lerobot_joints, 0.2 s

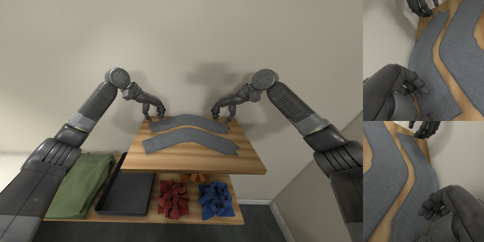R joints 79 41 -52 82 92 -84 -23, 539 -185 382, 1 2 -100, 48 88 2, 32, tips 15 23 124, 21 70 125, 4 70 125, -13 71 121, -28 73 109. L joints 75 28 -43 78 82 -90 -24, 551 124 382, 1 -1 -100, -42 91 -2, 31, tips 15 -24 124, 21 -70 125, 4 -70 125, -13 -71 121, -28 -73 109. Torso joints 395. Base. Head 0 35. Camera 82 0 703, 81 0 -58, 0 -100 0
{"right_j1.pos": 78.6, "right_j2.pos": 40.6, "right_j3.pos": -52.0, "right_j4.pos": 81.9, "right_j5.pos": 92.0, "right_j6.pos": -83.6, "right_j7.pos": -23.4, "right_grip.pos": 33, "right_thumb_x.pos": 15.1, "right_thumb_y.pos": 23.4, "right_thumb_z.pos": 124.4, "right_index_x.pos": 21.0, "right_index_y.pos": 69.9, "right_index_z.pos": 125.2, "right_middle_x.pos": 4.1, "right_middle_y.pos": 70.4, "right_middle_z.pos": 125.1, "right_ring_x.pos": -12.6, "right_ring_y.pos": 71.1, "right_ring_z.pos": 121.2, "right_little_x.pos": -27.6, "right_little_y.pos": 73.2, "right_little_z.pos": 109.1, "left_j1.pos": 75.2, "left_j2.pos": 28.0, "left_j3.pos": -43.1, "left_j4.pos": 77.9, "left_j5.pos": 82.0, "left_j6.pos": -89.7, "left_j7.pos": -23.7, "left_grip.pos": 32, "left_thumb_x.pos": 15.1, "left_thumb_y.pos": -23.9, "left_thumb_z.pos": 124.4, "left_index_x.pos": 21.0, "left_index_y.pos": -69.9, "left_index_z.pos": 125.0, "left_middle_x.pos": 4.0, "left_middle_y.pos": -70.0, "left_middle_z.pos": 125.1, "left_ring_x.pos": -12.6, "left_ring_y.pos": -70.7, "left_ring_z.pos": 121.3, "left_little_x.pos": -27.7, "left_little_y.pos": -73.3, "left_little_z.pos": 109.4, "t1.pos": 394.8, "forward.pos": 0.0, "left.pos": 0.0, "turn_left.pos": 0.0, "pan.pos": 0.1, "tilt.pos": 35.4}

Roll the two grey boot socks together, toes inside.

{"right_j1.pos": 78.6, "right_j2.pos": 40.6, "right_j3.pos": -52.0, "right_j4.pos": 81.9, "right_j5.pos": 92.1, "right_j6.pos": -83.7, "right_j7.pos": -23.7, "right_grip.pos": 33, "right_thumb_x.pos": 15.3, "right_thumb_y.pos": 23.1, "right_thumb_z.pos": 124.5, "right_index_x.pos": 20.9, "right_index_y.pos": 70.1, "right_index_z.pos": 125.3, "right_middle_x.pos": 4.0, "right_middle_y.pos": 70.7, "right_middle_z.pos": 124.8, "right_ring_x.pos": -12.7, "right_ring_y.pos": 71.0, "right_ring_z.pos": 121.2, "right_little_x.pos": -27.4, "right_little_y.pos": 73.1, "right_little_z.pos": 109.1, "left_j1.pos": 75.2, "left_j2.pos": 28.0, "left_j3.pos": -43.1, "left_j4.pos": 77.9, "left_j5.pos": 81.9, "left_j6.pos": -89.7, "left_j7.pos": -23.6, "left_grip.pos": 33, "left_thumb_x.pos": 15.3, "left_thumb_y.pos": -23.5, "left_thumb_z.pos": 124.5, "left_index_x.pos": 20.7, "left_index_y.pos": -70.6, "left_index_z.pos": 125.6, "left_middle_x.pos": 4.0, "left_middle_y.pos": -70.0, "left_middle_z.pos": 125.2, "left_ring_x.pos": -12.6, "left_ring_y.pos": -70.6, "left_ring_z.pos": 121.4, "left_little_x.pos": -27.6, "left_little_y.pos": -73.2, "left_little_z.pos": 109.4, "t1.pos": 394.8, "forward.pos": 0.0, "left.pos": 0.1, "turn_left.pos": 0.0, "pan.pos": 0.1, "tilt.pos": 35.4}
